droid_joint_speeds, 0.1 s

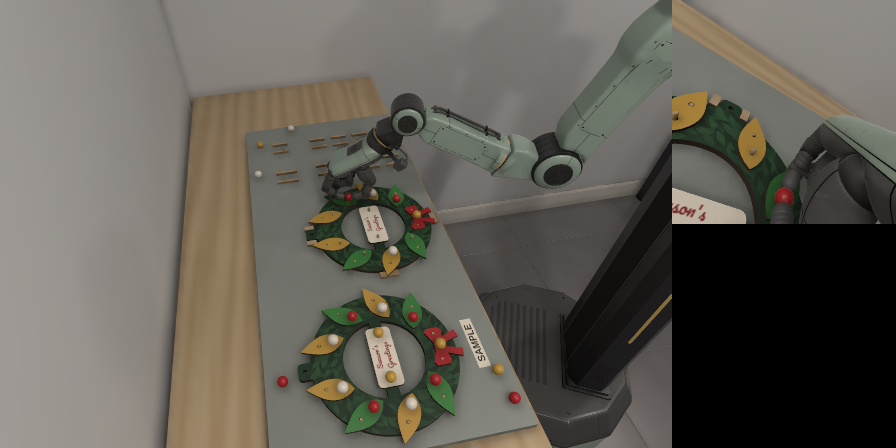R joints -11 13 102 1 -76 -2, 644 136 892, 2 0 -100, 97 23 2, 6, tips 22 38 129, 24 71 131, 8 54 76, -13 51 68. Torso joints 688. Base. Camera 410 901 1636, 23 -65 -72, -95 -30 -3

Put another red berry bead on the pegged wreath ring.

[0.00, -0.01, -0.02, 0.00, 0.03, 0.00, 1.00, 0.000, 0.000, 0.000, 0.000, 0.000, 0.000, 0.000, 0.000, 0.000, 0.000, 0.000, 0.000, 0.000, 0.000, 0.000, 0.00]
